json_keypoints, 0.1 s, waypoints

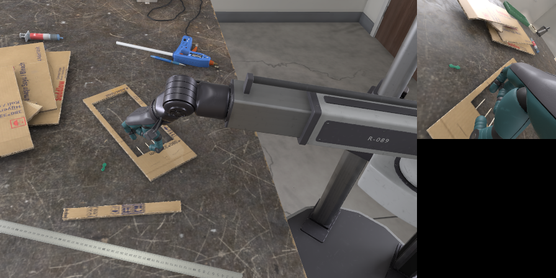R 418 -615 58, -3 2 -100, 7 -100 -3, 24, tips 16 18 106, 16 78 105, 6 36 87, -9 32 78, -18 32 70. Camera 855 -142 717, -60 -38 -70, -59 80 7
{"arm": {"points": [422.2, -617.9, 177.5, 417.0, -592.9, 58.1, 419.9, -637.2, 57.0], "thumb": [16.4, 17.8, 106.3], "index": [16.3, 77.9, 105.4], "middle": [6.5, 36.4, 87.1], "ring": [-9.0, 31.6, 78.3], "little": [-18.3, 31.9, 70.3]}}

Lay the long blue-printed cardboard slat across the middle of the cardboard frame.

{"arm": {"points": [431.4, -609.0, 180.3, 422.6, -589.3, 60.2, 429.5, -633.3, 60.7], "thumb": [16.4, 18.3, 106.7], "index": [16.3, 78.0, 105.4], "middle": [6.5, 36.5, 87.3], "ring": [-9.2, 31.6, 77.4], "little": [-17.7, 32.1, 70.8]}}
